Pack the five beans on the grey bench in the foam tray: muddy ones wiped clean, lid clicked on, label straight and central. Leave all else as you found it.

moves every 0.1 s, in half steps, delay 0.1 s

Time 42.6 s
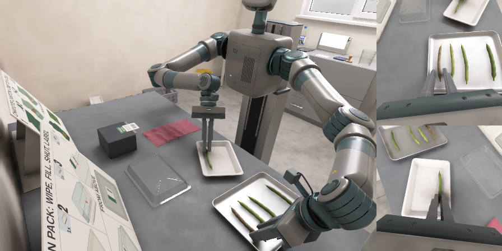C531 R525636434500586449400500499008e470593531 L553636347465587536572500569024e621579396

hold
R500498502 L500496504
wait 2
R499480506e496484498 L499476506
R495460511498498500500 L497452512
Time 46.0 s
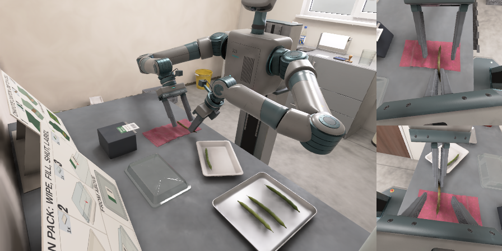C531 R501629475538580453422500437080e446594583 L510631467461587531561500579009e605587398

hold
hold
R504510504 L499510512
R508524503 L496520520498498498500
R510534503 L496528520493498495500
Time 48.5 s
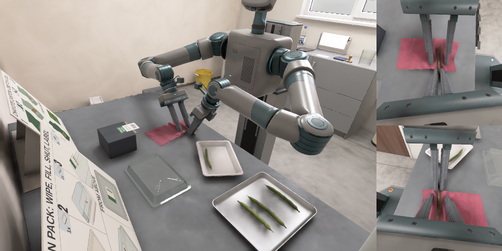C531 R503637475538580453422500437030e447599584 L509637470465590527561500580009e599589400

R500502502502500500490
R500502502502500500490
R500502502500500500492
hold
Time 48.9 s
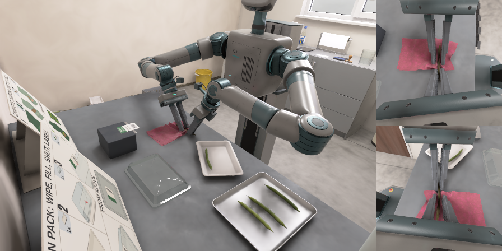C531 R503637475538580453422500437015e447599584 L509637470465590527561500580009e599589400

R502502502500500502500
L506498497
L515498486
L526496473
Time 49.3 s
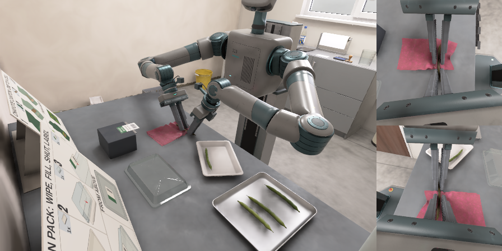C531 R503637475538580453423500437015e447599584 L510637469465590527561500579009e600589400

R500502502 L534496462
L536496458
L534498458
L520498476
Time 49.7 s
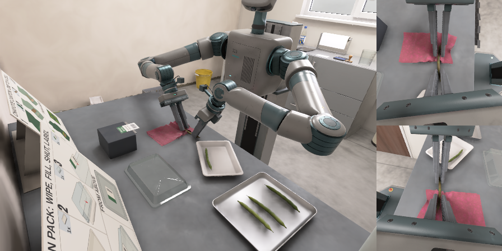C531 R503637475538580453423499437015e448599584 L515637463465590527561500579009e609588398

L500498500
L480498526e462498504
L466498544
L459498550
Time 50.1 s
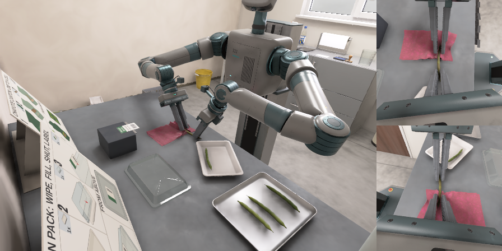C531 R503637475538580453422499437015e447599584 L514637464465590527561500580009e606587398

L461498550
L475498533
L499498506
L522498480
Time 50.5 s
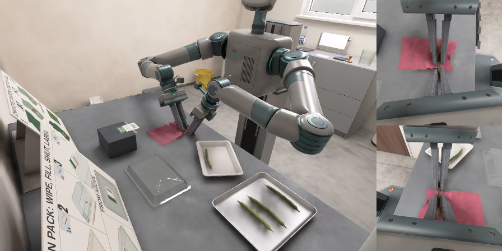C531 R503637475538580453423500437015e447599584 L509637469465590526561500580009e599588400

L538498460
L545498449
L543498448
L532498459
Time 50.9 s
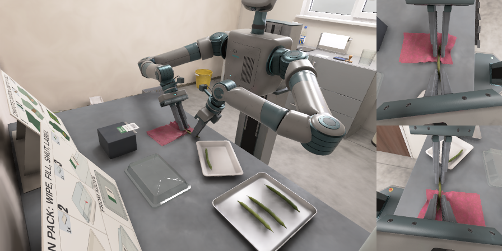C531 R503637475538580453423499437015e448599584 L515637463465590527561500579009e609587398

L520498474
R500502504502500500540
R500502504500500500540
R500502504500500500540
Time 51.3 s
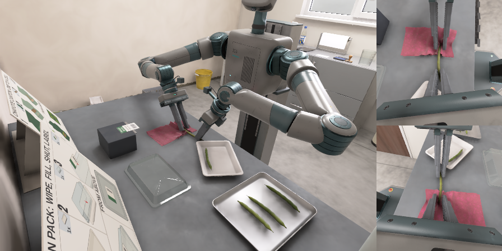C531 R503637475538580453422500437050e448599584 L518637459465590527561500579009e613587398

R500502504500500500536
hold
hold
R500494504 L500490502
R497478508 L500474502
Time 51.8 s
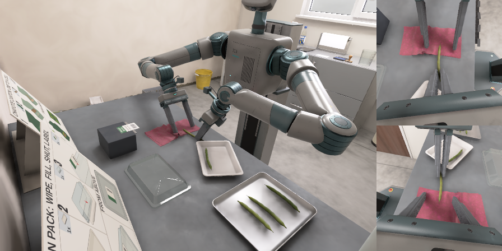C531 R503637475538580453422500437086e447599584 L518637459465590527561500579009e613587398

R484466522 L491464515
R462464546498502500500 L473464537
R445472570498506498460 L456476559e416494508
R430482585496508496460e491484611 L443488574
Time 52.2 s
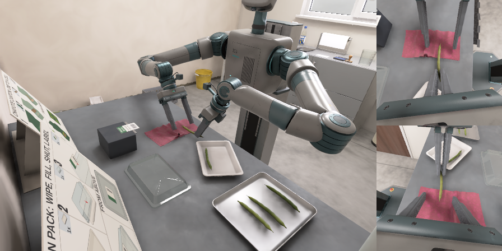C531 R500633479537580453422500437081e446596592 L516632462465590527561500580009e607585398

R432492585496506496461 L436494583
R441504574498504496500 L434498585
R459518552498504498500 L441504576
R477528530 L456514559
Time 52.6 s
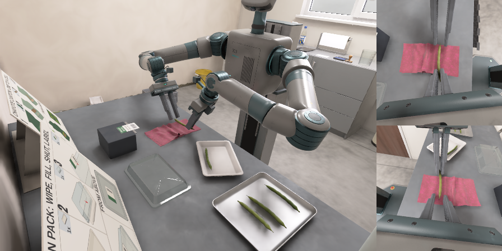C531 R489632493537578450420500440026e446595609 L505631475465590527561500579009e588586402

R491528513 L472524539
R498520504 L486532519
R502508500 L495530509
hold
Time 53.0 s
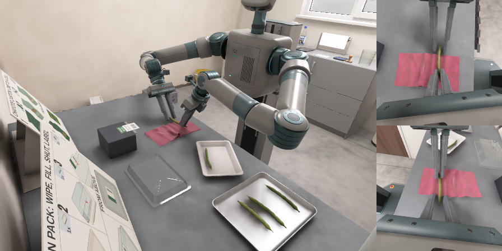C531 R486636495537578449419500441026e446597612 L500635481465590527561500580009e583590405

hold
hold
L502500500500500500511
hold
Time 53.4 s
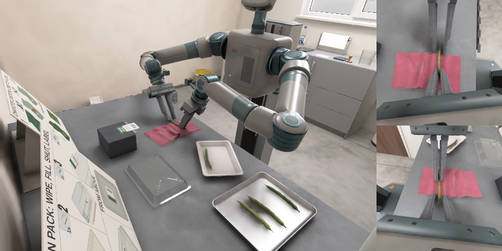C531 R487636495537578449419500441026e446597612 L500637481465590527561500579009e583591405

hold
hold
hold
L502498502
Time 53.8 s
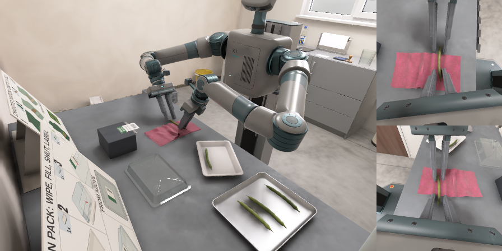C531 R487636495537578449419500441026e446597612 L500637481465590527561500579020e583591405

hold
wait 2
L502498500
R504498500 L504498500
L504500498
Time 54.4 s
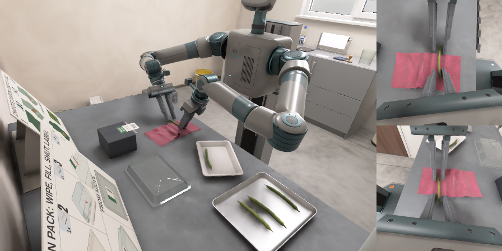C531 R487636495537578449419500441026e446597612 L500637481465590527561500579020e583591405

hold
hold
hold
hold
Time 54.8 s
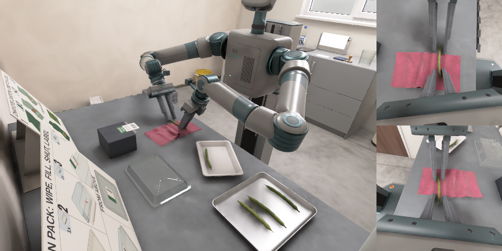C531 R487636495537578449419500441026e446597611 L500637481465590527561500579020e583591405

R502500502500498500500 L500486502
R502502504 L497476506500502502500
L482472520507504509500
R502502504500498500500 L467478535512508517500
R502500502 L462486542516508519500
